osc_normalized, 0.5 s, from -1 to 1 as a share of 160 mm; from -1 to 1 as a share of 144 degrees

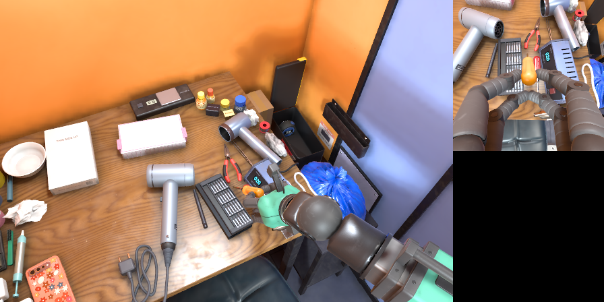R 652 207 469, 64 2 -76, 3 -100 0, 16, tips 18 -15 146, 18 17 146, -18 5 145, -18 -5 145. Camera 294 474 1236, 54 -27 -80, -43 -90 1

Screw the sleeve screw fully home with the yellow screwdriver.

[0.001, 0.000, 0.072, 0.000, 0.000, 0.000, 0.99, 0.000, 0.000, 0.000, 0.000, 0.000, 0.000, 0.000, -0.006, -0.004, 0.000, 0.000, 0.000]
